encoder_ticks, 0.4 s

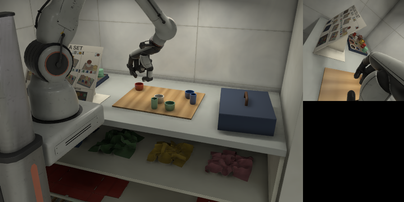R joints 26 24 112 31 67 -143, 545 -79 128, 3 3 -100, 41 91 4, 23, tips 24 35 155, 24 98 156, 9 62 105, -14 57 93, -30 55 84. Torso joints 572. Base. Camera -620 -633 580, 84 36 -40, 39 -92 0
2346,2316,3324,2401,2807,419,23,24,35,155,24,98,156,9,62,105,-14,57,93,-30,55,84,572,0,0,2048

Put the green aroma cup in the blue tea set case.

2440,2393,3283,2360,2832,341,23,24,35,155,24,98,156,9,62,105,-14,58,93,-30,55,84,572,0,0,2048
